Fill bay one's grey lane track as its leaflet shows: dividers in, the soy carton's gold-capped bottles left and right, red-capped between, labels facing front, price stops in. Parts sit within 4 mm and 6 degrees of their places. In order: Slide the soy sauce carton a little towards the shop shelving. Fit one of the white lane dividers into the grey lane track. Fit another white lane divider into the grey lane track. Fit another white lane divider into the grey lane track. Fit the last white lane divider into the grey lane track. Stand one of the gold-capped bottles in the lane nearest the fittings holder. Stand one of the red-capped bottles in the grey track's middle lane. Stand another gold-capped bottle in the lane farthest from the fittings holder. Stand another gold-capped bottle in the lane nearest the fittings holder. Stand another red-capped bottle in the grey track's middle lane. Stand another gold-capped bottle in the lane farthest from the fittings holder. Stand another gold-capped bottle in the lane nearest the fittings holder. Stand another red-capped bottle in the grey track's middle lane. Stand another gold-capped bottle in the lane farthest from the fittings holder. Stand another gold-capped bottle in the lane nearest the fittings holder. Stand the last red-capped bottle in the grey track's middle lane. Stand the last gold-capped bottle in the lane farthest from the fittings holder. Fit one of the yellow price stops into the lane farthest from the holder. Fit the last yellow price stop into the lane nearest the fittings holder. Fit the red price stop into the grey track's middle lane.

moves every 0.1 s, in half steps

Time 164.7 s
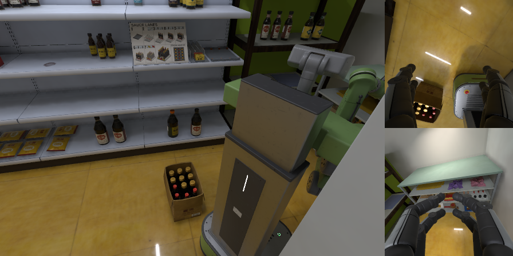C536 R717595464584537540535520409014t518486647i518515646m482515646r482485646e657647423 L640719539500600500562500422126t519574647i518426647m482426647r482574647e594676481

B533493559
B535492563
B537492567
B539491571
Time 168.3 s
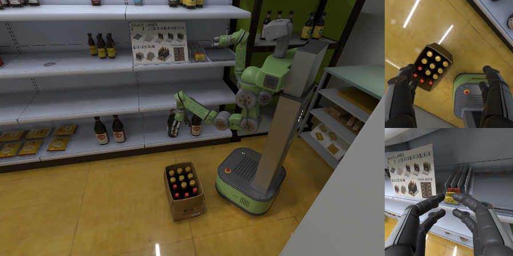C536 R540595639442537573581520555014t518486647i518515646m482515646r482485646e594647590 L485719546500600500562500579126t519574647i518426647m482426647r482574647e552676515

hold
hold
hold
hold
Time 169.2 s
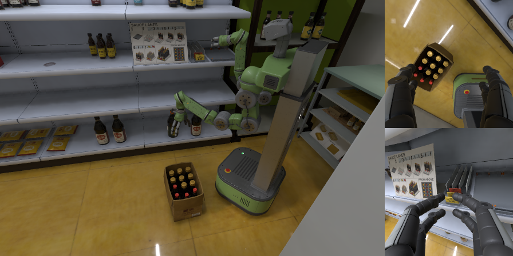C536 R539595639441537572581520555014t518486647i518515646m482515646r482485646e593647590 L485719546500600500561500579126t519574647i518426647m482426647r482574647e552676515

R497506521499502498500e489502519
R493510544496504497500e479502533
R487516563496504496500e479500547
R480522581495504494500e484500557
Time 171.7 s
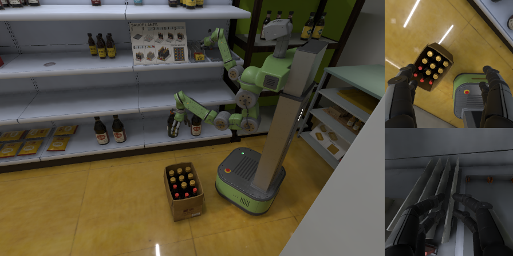C536 R523620705459556572590513541014t518486647i518515646m482515646r482485646e585644628 L485719546500600500561500579126t519574647i518426647m482426647r482574647e552676515

R496546520
R498536514
R500526509
R500512504
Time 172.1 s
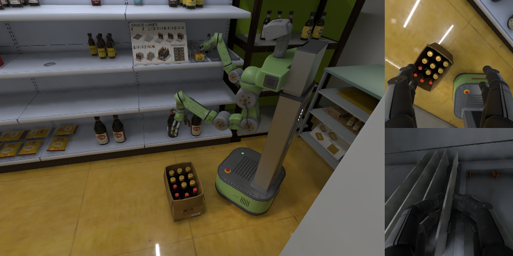C536 R522628709459556572590513541014t518486647i518515646m482515646r482485646e587649628 L485719546500600500561500579126t519574647i518426647m482426647r482574647e552676515

hold
hold
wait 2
Rt500505500i500491499m500491499r500505500
Ri500488497m500488497
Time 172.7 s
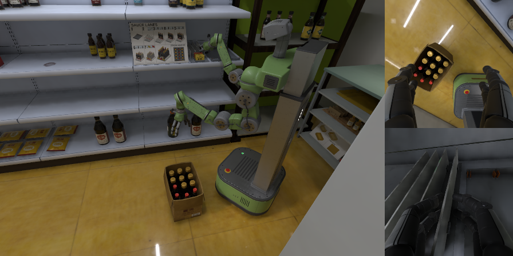C536 R522629709459556572590513541011t518487647i518514646m482514646r482486646e587650628 L485719546500600500561500579126t519574647i518426647m482426647r482574647e552676515

hold
hold
Rt500502499i500492496m500493497r500503500
Rt500504499i500489494m500490495r500505500
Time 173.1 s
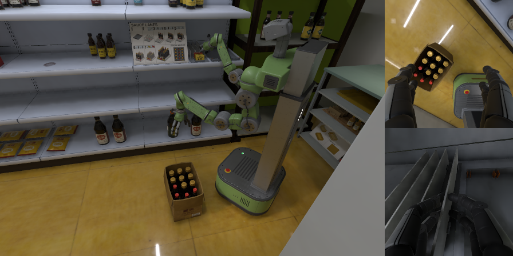C536 R522629709459556572590513541001t518489647i518506645m482506645r482488647e587650628 L485719546500600500561500579126t519574647i518426647m482426647r482574647e552676515

Rt500505498i500486492m500488493r500507499
Rt500507497i500486492m500487492r500509498
Rt500509496i500486492m500486491r500510496
Rt500511495i500486492m500486491r500511494
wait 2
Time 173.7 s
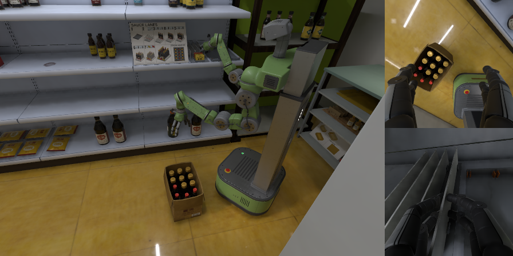C536 R522629709459556572590513541000t518489647i518503643m482503643r482489647e587650628 L485719546500600500561500579126t519574647i518426647m482426647r482574647e552676515

R502492499t500502499i500500501m500499500r500502499
R502484499503500501500t500504499m500499501r500503499
R503474496505500502500t500506498m500498501r500505498
R503468496508500503500t500508497i500497499m500495500r500508497
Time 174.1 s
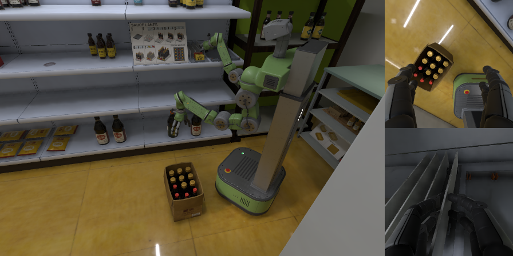C536 R522626709459554573590513541000t518489647i518505645m482505644r482488647e586649628 L485719546500600500561500579126t519574647i518426647m482426647r482574647e552676515

R502470499507500501500t500509497i500494497m500493499r500509497
R502480499505500502500t500509497i500491495m500492497r500511496
R502490499
hold
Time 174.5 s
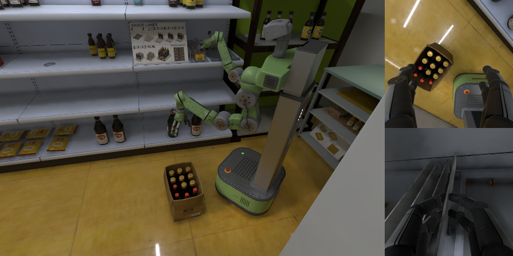C536 R522622709458551575590512542000t518491647i518506645m482504645r482489647e586648628 L485719546500600500561500579126t519574647i518426647m482426647r482574647e552676515

hold
hold
hold
R512498496
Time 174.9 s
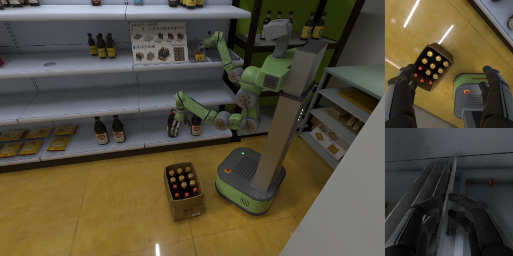C536 R522622709458551575590512542000t518491647i518506645m482504645r482489647e586648628 L485719546500600500561500579126t519574647i518426647m482426647r482574647e552676515

R527498496
R549496495499500498500
R570496496
R585496495499500498500
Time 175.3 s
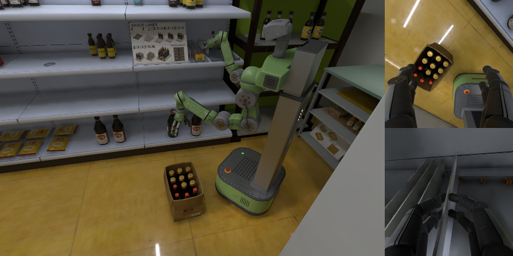C536 R531622708459551575590512542000t518491647i518506645m482504645r482489647e591651629 L485719546500600500561500579126t519574647i518426647m482426647r482574647e552676515

R594498495
R597496494498500496500
R599498493
R600496495
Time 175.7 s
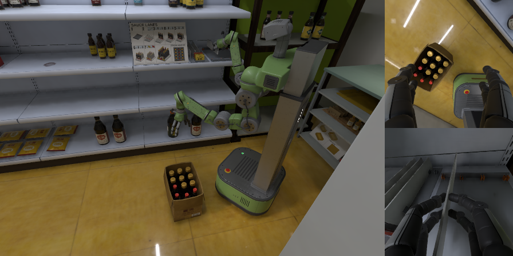C536 R552621707459552575590511542000t518491647i518506645m482504645r482489647e601655630 L485719546500600500561500579126t519574647i518426647m482426647r482574647e552676515

R598498495496500497500
R597498494
R599496493498502496500
R599496493498502496500
